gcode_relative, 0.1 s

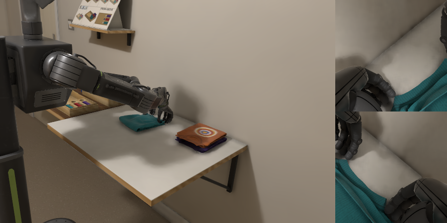R 668 -67 796, -11 14 -98, 99 10 -10, 30, tips 12 18 104, 18 61 106, 3 61 105, -10 61 102, -23 63 92. L 686 59 797, -10 -14 -98, -99 11 9, 48, tips 12 -9 105, 18 -70 105, 3 -70 105, -10 -70 103, -23 -72 92. Base. Camera -352 -1037 1385, 69 63 -35, 69 -72 7

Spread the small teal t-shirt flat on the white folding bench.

T1 G91 G1 X-1.4 Y0.0 Z0.9 A0.0 B0.0 C0.0 S25.0
T1 M100 (thumb) 0.1 1.8 0.0
T1 M100 (index) 0.0 -4.0 0.0
T1 M100 (middle) 0.5 -3.0 0.1
T1 M100 (ring) 0.0 -3.0 0.0
T1 M100 (little) 0.0 -3.2 0.0
T2 G91 G1 X-1.5 Y-0.2 Z-0.7 A0.0 B0.0 C0.0 S44.7
T2 M100 (thumb) 0.1 -1.5 -0.3
T2 M100 (index) 0.0 3.2 0.0
T2 M100 (middle) 0.0 3.6 -0.1
T2 M100 (ring) 0.0 3.2 0.0
T2 M100 (little) -0.1 1.0 0.0
